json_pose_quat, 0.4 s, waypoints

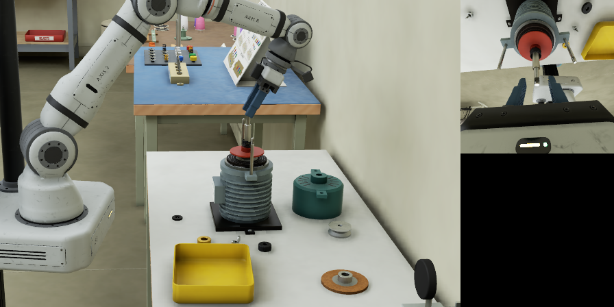R 500 250 1016, -46 -8 -88, 18 -98 0, 42. Base. Camera 558 -1609 1531, -5 95 -32, 100 6 3
{"arm": {"position": [0.500, 0.250, 1.016], "rotation": [0.022, 0.966, 0.086, -0.241], "gripper": 0.042}, "base": [0.000, 0.000, 0.000]}

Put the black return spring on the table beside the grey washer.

{"arm": {"position": [0.500, 0.250, 0.939], "rotation": [0.020, 0.967, 0.079, -0.242]}}
